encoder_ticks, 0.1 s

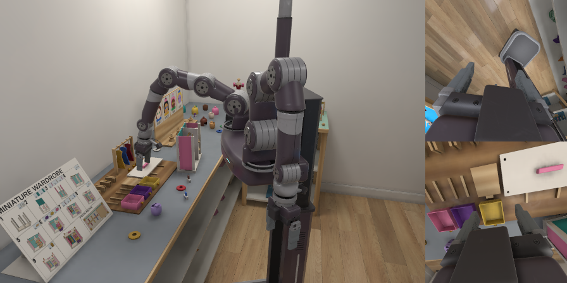R joints 24 62 5 88 -1 17 0, 495 -380 120, 12 -5 -99, -40 -92 0, 81. L joints 95 -3 58 123 1 3 -77, 45 375 201, 0 -1 -100, 33 -94 1, 94. Torso joints 847. Base. Camera 388 1180 867, -15 -91 -38, -99 16 -1
2318,2755,2110,3045,2042,2246,2052,81,3129,2011,2704,3445,2064,2084,1173,94,847,0,0,2048

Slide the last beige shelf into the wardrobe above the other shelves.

2299,2831,2097,2962,2039,2264,2077,81,3130,2011,2704,3445,2063,2083,1173,94,847,0,0,2048
